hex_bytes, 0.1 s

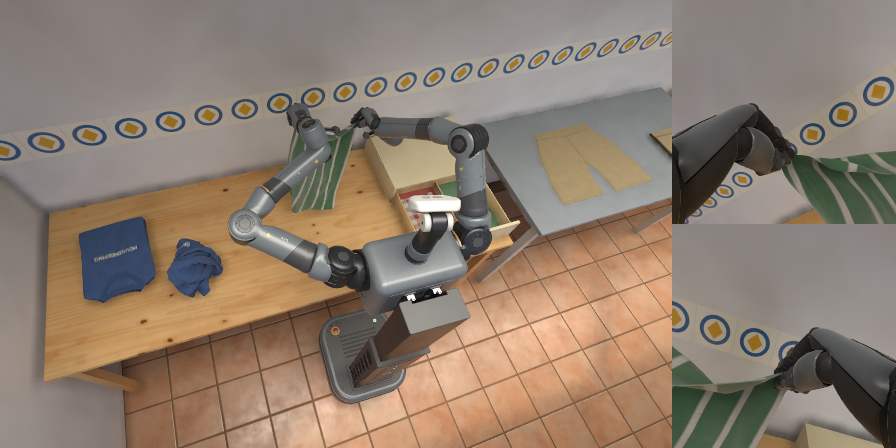R 167 1114 1103, -46 82 33, -15 -44 89, 0, tips 16 40 125, 24 55 126, 6 55 127, -13 48 121. L -53 989 972, -17 90 40, 34 44 -83, 0, tips 13 -43 123, 23 -45 123, 6 -52 126, -13 -48 121. Base. Camera 2379, 7 87 49, 100 -8 0

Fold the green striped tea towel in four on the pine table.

8068387B98177B77ADFFF8008008008008008008008008008008008007DB7FC8218007F37E1FFA800800800800800800800800800800800800800800800
